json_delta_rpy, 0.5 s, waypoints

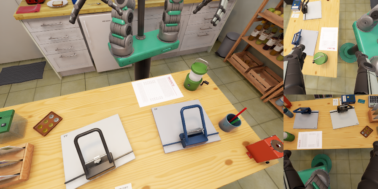R 282 -392 1214, 54 -7 -84, -18 -98 -4, 126, tips 0 -102 126, 12 102 129, -12 102 129. L 440 79 1211, -2 -58 -81, -98 17 -9, 126, tips 0 75 145, 12 -74 147, -12 -74 147. Camera 884 -510 1487, -51 30 -81, 47 88 3

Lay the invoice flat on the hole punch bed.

{"right": {"position": {"x": 33.5, "y": 25.7, "z": -41.6}, "rotation": {"roll": 0.1, "pitch": 3.0, "yaw": 0.5}, "thumb": {"thumb_x": 0.0, "thumb_y": 10.9, "thumb_z": 9.7}, "index": {"index_x": 0.0, "index_y": -10.7, "index_z": 7.0}, "middle": {"middle_x": 0.0, "middle_y": -10.7, "middle_z": 7.0}}}
